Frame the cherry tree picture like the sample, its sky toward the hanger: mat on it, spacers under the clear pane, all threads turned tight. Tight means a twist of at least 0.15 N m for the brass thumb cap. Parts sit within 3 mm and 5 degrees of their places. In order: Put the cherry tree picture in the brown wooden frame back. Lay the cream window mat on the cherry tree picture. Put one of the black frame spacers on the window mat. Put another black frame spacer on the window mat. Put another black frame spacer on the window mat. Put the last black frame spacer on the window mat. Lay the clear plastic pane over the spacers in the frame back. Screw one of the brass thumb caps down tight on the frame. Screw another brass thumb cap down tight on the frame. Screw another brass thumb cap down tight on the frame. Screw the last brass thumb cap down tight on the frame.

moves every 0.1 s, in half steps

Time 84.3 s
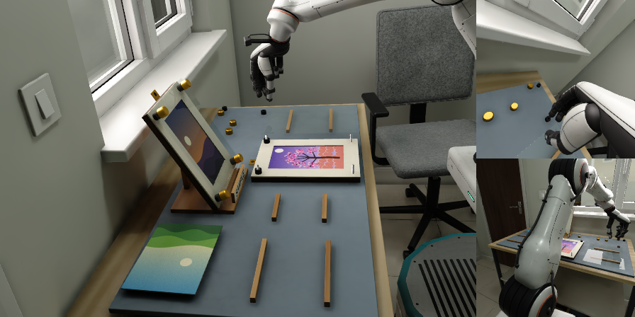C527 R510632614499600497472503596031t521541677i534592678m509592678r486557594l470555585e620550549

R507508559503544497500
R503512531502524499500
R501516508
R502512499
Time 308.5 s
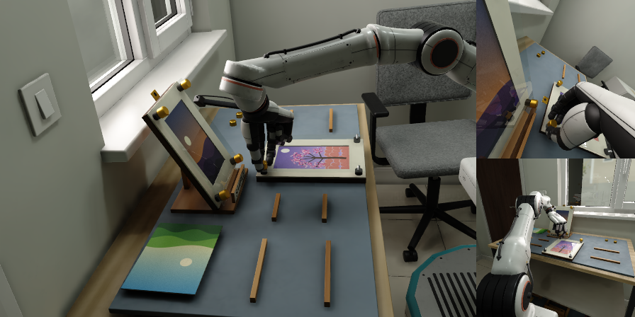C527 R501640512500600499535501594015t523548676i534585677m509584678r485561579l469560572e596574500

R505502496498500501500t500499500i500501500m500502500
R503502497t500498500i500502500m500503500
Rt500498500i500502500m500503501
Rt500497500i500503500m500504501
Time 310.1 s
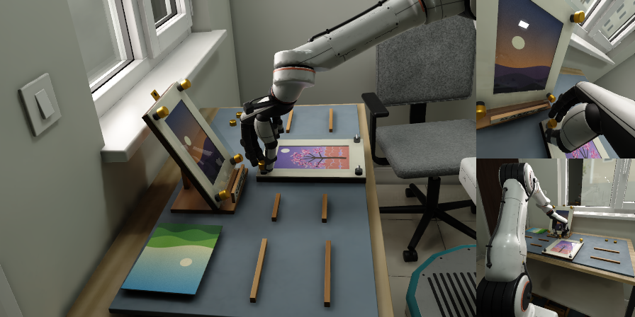C527 R502640512503600499442503581026t523543677i534589678m510591678r486559584l469557577e622548506

R503494501499414504500r500497505l501499506
R503496501499422503500r500498505
R503496503499434503500t499500500i500501500r500500503
R503494503497444503500r500500503l501500502
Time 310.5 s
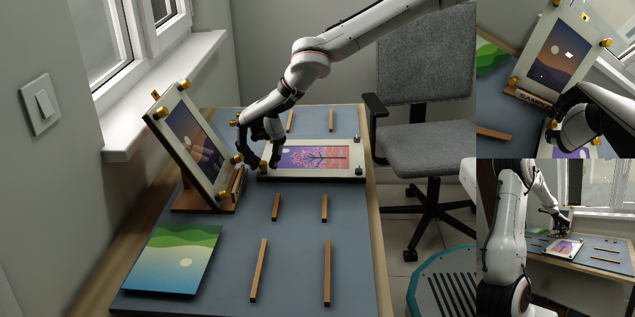C527 R502640512503600501407503536026t522543677i534590678m509590678r486556590l469556583e631543511

R501494504497450503500l501499502
R499494504499452503500r500501502
R501496502499454503500r500501502
R501496502498456501500r500501501
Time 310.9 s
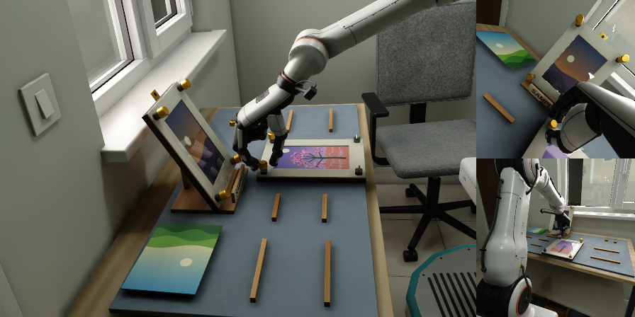C527 R502640512502600501400502500026t521543677i534590678m509590678r486557593l470555585e632542514

R501496502498456501500
R501496502496454501500
R500496500496450501500
R500496500498448501500
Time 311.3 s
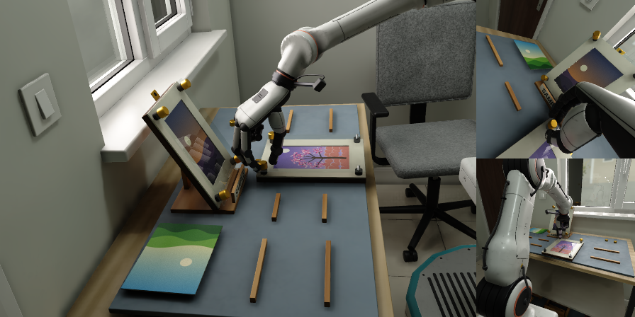C527 R502640512502600502406502465026t521543677i534590678m509590678r486557594l470555585e628544518

R500496500498442501500
R501496502498432501500
R501496502497424499500
R500498500497418499500
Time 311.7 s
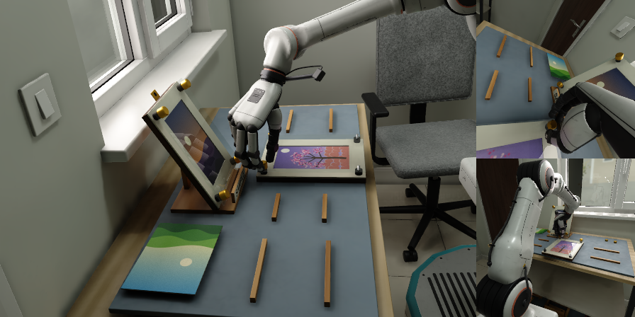C527 R502640512501600503434502425026t521543677i534590678m509590678r486557594l470555585e619550522

R500500500497416499500
R500502500497418499500
R500502500499428498500t500503500i500496500m500496500
R500500500499458496500t500505500i500495500m500495500
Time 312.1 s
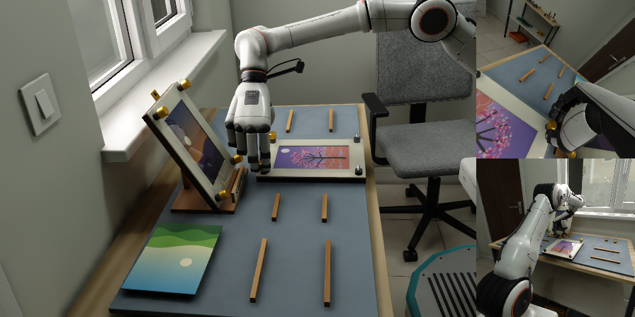C527 R501640513499600502487502401025t521543677i534590678m509589678r486557594l470555585e603565526

R502498499499486496500t500505500i500495500m500494500
Rt500505500i500495500m500494500
Rt500499500i500499500m500495500
Rt500502499i499497499m500499499
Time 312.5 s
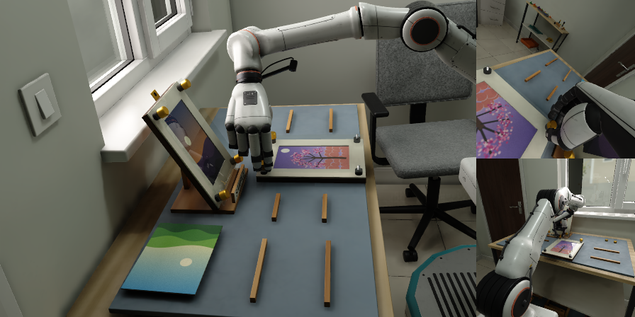C527 R501640512500600502493502400018t521545677i534586679m509582679r486557594l470555585e600569526

Rt501513496i498493497m500495497r500500498l500501498
Rt503525492i498488496m500491495r500500496l501500496
Rt503531489i498485495m499488494r500500496l501500496
R502500499500504500500i498484495r500500496l501501496
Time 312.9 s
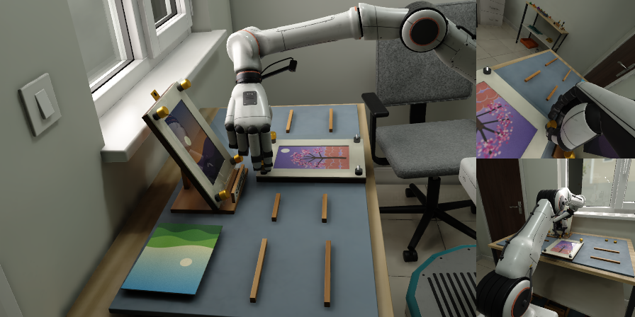C527 R501640513500600502492502400015t521548676i534586679m509581677r486557590l470555581e600569526

R502504499500514500500t503529490m499489495r500500496l501501496
R504506499500538500500t503528490r500501496
R504508499501564502500r500501496l500501497
R504508499501580502500r500501496l500501497
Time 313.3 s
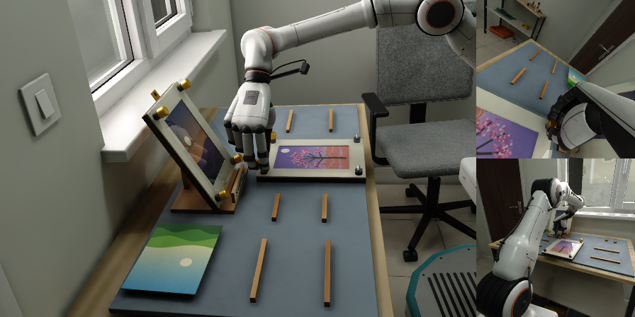C527 R501640513501600502458502409012t520549676i534582678m508581677r486558585l470557577e607560525

R504508499501582502500
R504508499501580502500i497489495r499501496l500501497
R505508496501574502500
R503506497501568502500
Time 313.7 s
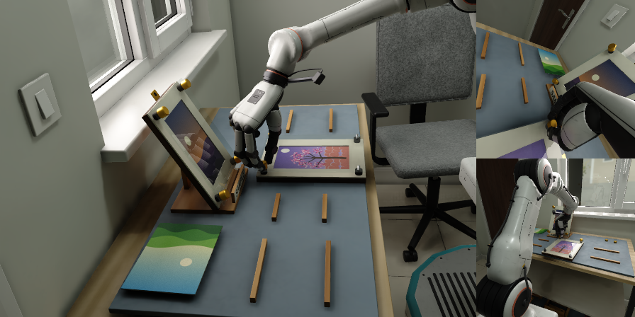C527 R501641513503600501415503447012t519549676i535583677m508582677r486558581l469558574e622548521

R503506497501560502500t506527491i497488496r500502499l500501498
R504508499501554502500
R504508499501550502500
R502508499501548502500t509526491m500487495r499502499
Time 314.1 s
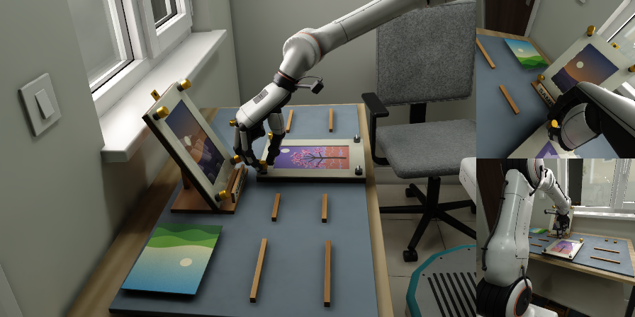C527 R502640512502600499401502483012t517550676i536582678m508583677r486560580l469559572e630544517

R502508499503544501500
R503508501503546501500
R503508501502546499500t512526491
R501508504502550499500
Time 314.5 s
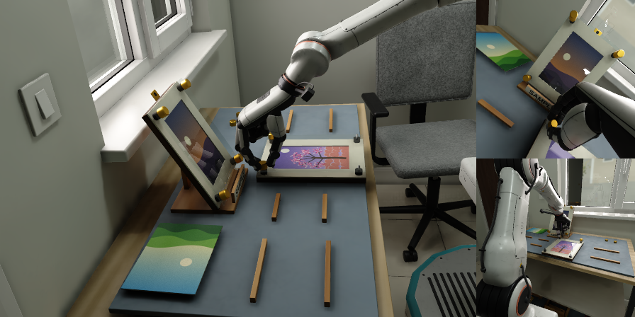C527 R502640512501600499401502516011t520550676i534581677m508583677r485561579l469559572e632542514

R503508501501552497500
R504508499501556497500
R504508499502564499500t504526491i497488496
R504508499502572499500
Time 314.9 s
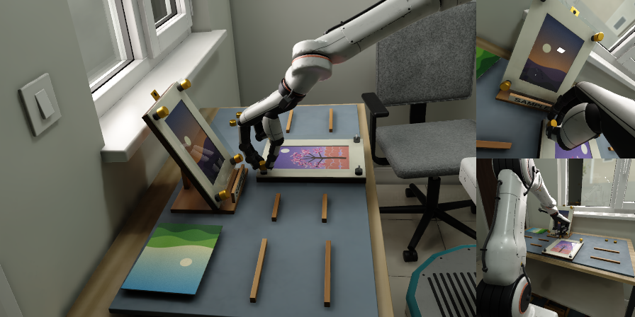C527 R502640512500600498418501558011t523550676i535582677m508582677r485561579l469559572e630543510

R502508499501582497500
R502510499501590496500
R502508499501588496500
R504508499501580496500
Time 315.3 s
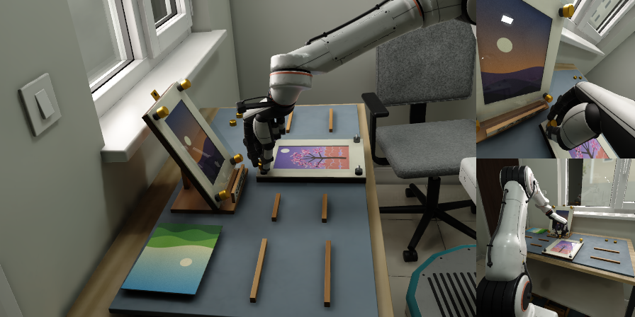C527 R501640512499600498469501595011t523549676i535582677m508582677r485561579l469559572e618551504

R504510499501550496500t502526491
R504510499499518496500
hold
hold
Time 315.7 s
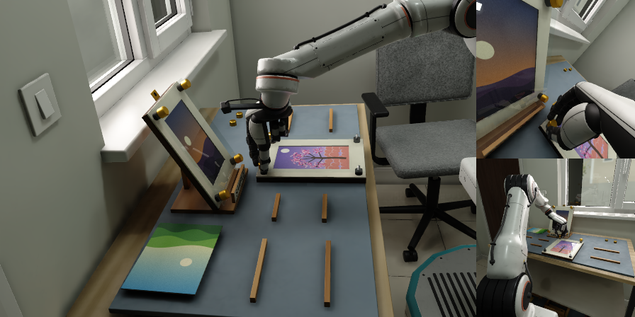C527 R501640512499600499484501599011t522549676i535582677m508582678r485561579l469559572e612556502

R504504501
R504500501t501520494i497491497m500491496
R504498501t500507498i499497499m500497499
Rt500499500i500501500m500501500
Rt500499500m500501500
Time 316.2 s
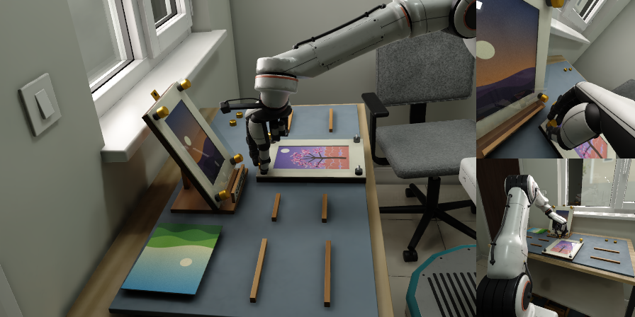C527 R501640512500600498484502599014t522548677i535584678m508584678r485561579l469559572e612556502

Rt500498500i500501500m500501500
Rt500498500i500501500m500502500
R503500501500500500500t500495500i499505500m500506500r500499502l500499502
Ri499506500m500507500
Rt499497500i499506500m500504500r500497508l501497507
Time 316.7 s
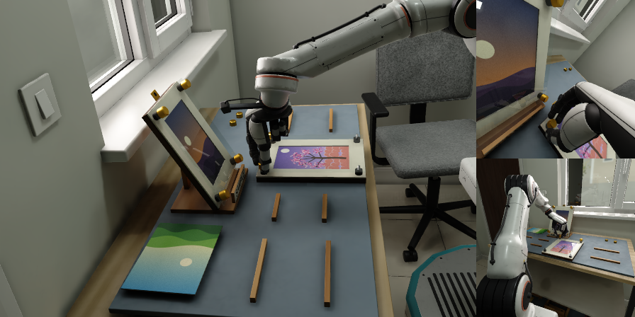C527 R502640512500600498484502599024t522544677i534588678m508589678r485560581l468559573e612556502

Ri499505500m501502500r500498505l501498504
R503500501500498500500r500498509l501498508
R503500501500482500500r500499507
R503502501500466500500t500503500i500500501m500498500r500499507l501499506
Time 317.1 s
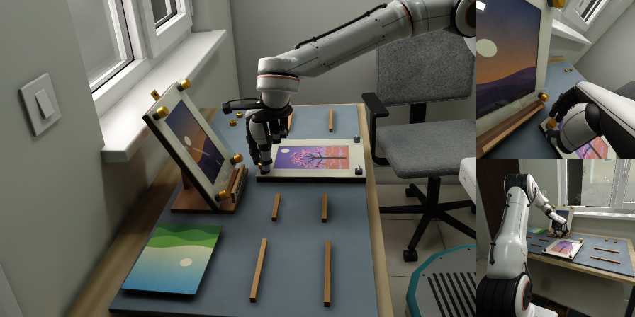C527 R502640512501600499478501598027t521543677i533592677m509590678r486557591l469556582e613555502

R503502501498474501500t500505500i500498500m500496500l501500503
R503502501498490501500i501497500m500495500
Rt500504500i501496500m500495500
Rt500504500m500495500
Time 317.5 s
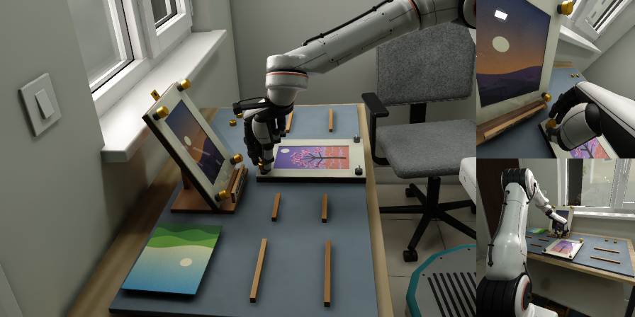C527 R502640512501600499467502594019t522547677i534589678m509585678r486557594l470555585e616552503

Rt500499500i500497500m500495500
Ri500496500m499500500
Ri500496500m500501500
Ri500496500
Rt500506499i499498500m500497499r500500499
Rt501517496i498494498m499492497r500501496l501501497
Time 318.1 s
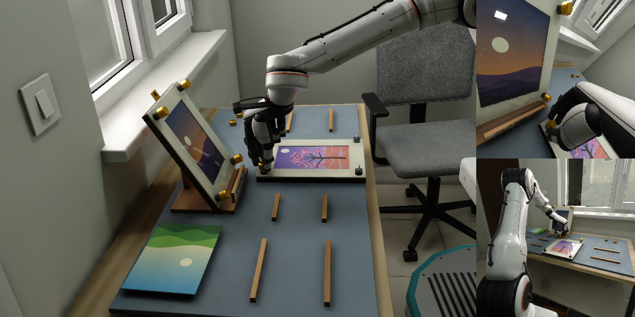C527 R502640512500600499467501594016t521547677i534585678m509583678r486557594l470556584e616552503

Rt502526491i498489495m499487494r500500496l501501496
Rt503527490i498487495m499487494r500500496
R502504499500504500500t503527490i498486495m500487494r500500496l501501496
R502506499500510500500r500500496
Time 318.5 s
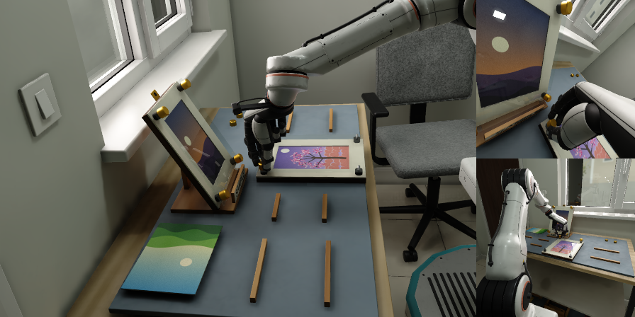C527 R502640512500600499469501595012t521550676i534584677m509581677r486557588l470557579e616552503

R502508499497524499500r500501496l501501497
R500510500497538499500r500501496l500501497
R502510499499546498500
R502510499499550498500r500501496l500501497
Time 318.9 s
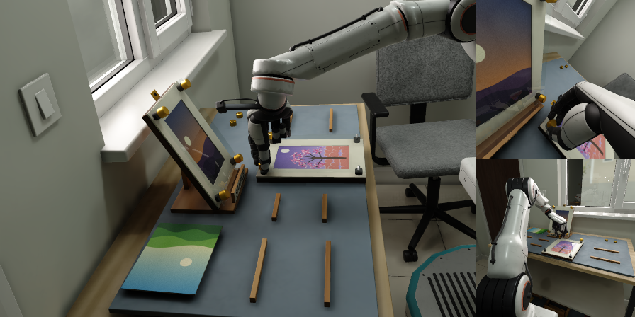C527 R502640512500600499497501600012t520550676i534584677m509582677r486558584l470558576e610558501

R502510499497552499500
R502510499497550499500t504527490r500501497l500501497
R502510499497546499500r499502498
R502510499497540499500
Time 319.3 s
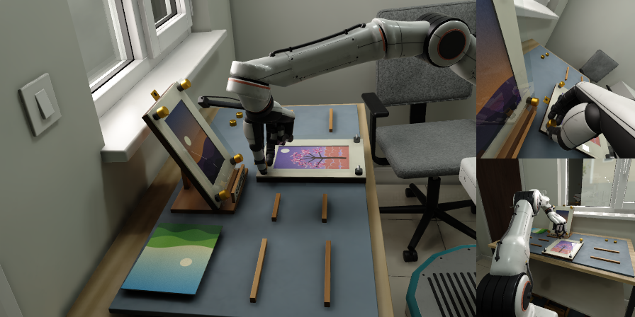C527 R501640512498600499532501595012t520550676i534584677m509582677r486560580l469559573e599570500

R502512499497524499500
hold
hold
hold
Rt505527490r500501499
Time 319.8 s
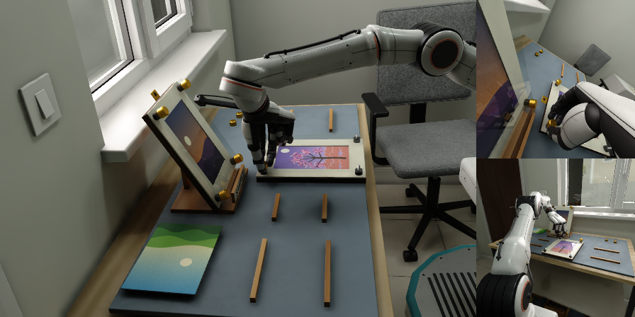C527 R501640512499600499538501592012t520550676i534584677m509582677r485560580l469560572e596574499

R502510499t504521493i498491497m499490496
R503504501t501507498i499497499m500497499
R503500501t500499500i500501500m500501500r500499500
R503496501t500499500
